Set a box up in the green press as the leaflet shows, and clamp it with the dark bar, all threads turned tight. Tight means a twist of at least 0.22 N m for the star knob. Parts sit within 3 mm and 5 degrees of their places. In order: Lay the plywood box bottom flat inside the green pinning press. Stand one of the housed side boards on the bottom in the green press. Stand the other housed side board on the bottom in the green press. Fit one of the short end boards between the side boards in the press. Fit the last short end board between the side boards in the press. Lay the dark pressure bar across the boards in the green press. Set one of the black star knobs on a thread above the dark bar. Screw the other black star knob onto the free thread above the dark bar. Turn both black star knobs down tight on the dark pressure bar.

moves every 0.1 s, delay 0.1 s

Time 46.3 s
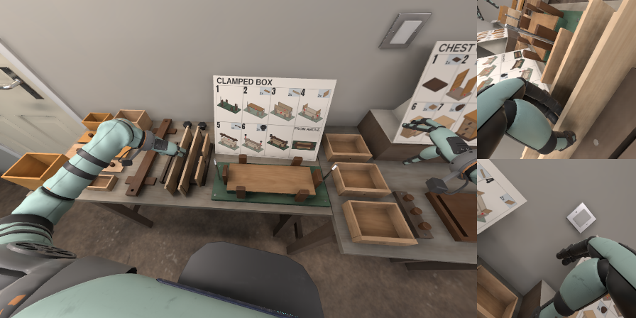C554 R612585320504582557506442582081t513490603i518589604m503590605e629579206 L440624343503593538400500508017t513477604i517448605m504448605e383593268 E512548

L500503501500500501500i500505500m500505500
Lt500496500i500506500m500505500
Lt500496500i500506500m500505500
Lt499496500i500506500m500505500
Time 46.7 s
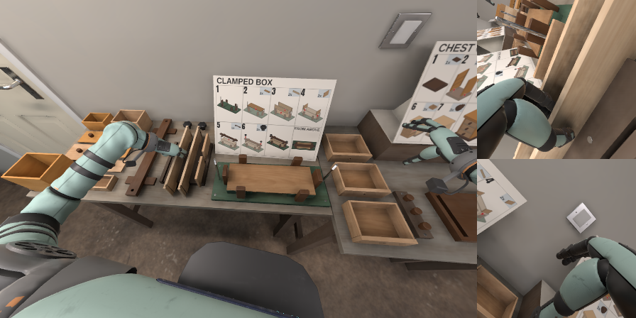C554 R612585320504582557506442581081t513490603i518589604m503590605e629579206 L440626344502593538400499508008t513474604i517453606m504453605e383593268 E512548

L500499499t500498500i500503499m500501500
Lt500493498i500505497m500501498
Lt501487495i499508496m500503497
Lt501486495
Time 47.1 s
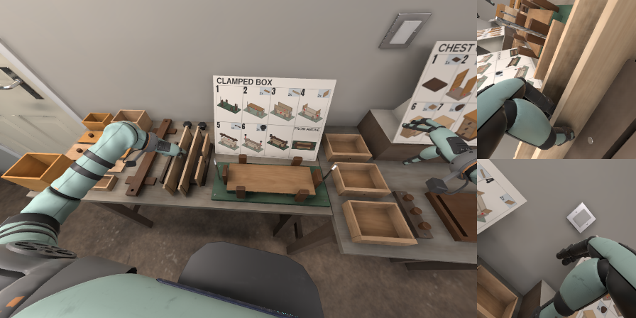C554 R612585320504582557506442581081t513490603i518589604m503590605e629579207 L440626344502593538400499508006t513473605i518455606m504455605e383593268 E512548

Lt501486495i499510496m500505498
L500496499t501487496
L500487498500500499500i500511496
L500476498
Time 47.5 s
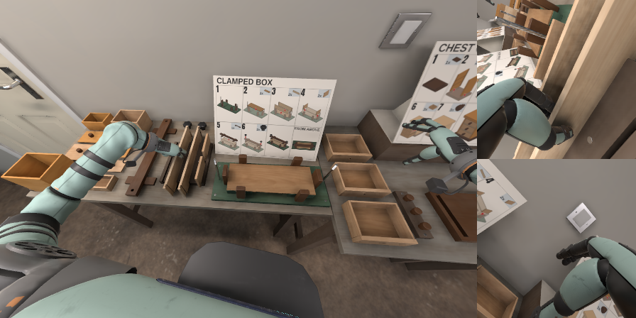C554 R612585320504582557506442581081t513490603i518589604m503590605e629579206 L440625344503593538400500508004t513472604i517455606m504455605e383592268 E512548

L502463496e492483507
L506453492500502500500e490477509
L513452485500505500500
L519454479500507500500
